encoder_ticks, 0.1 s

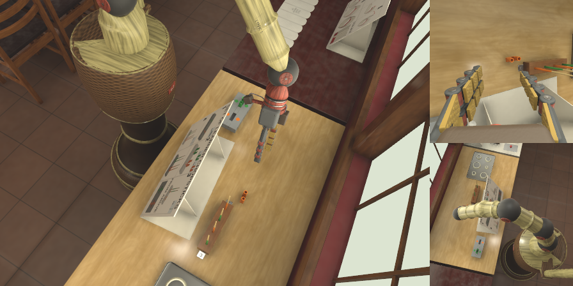R joints 10 25 24 91 -38 35 27, 643 -210 195, 11 -38 -92, -12 -92 37, 64. Torso joints 357. Base. Camera 607 -678 1021, -12 46 -88, 92 38 7
2166,2329,2325,3088,1612,2441,2350,64,357,0,0,2048

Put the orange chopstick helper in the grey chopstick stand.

2259,2405,2272,3050,1829,2412,2056,64,357,0,0,2048
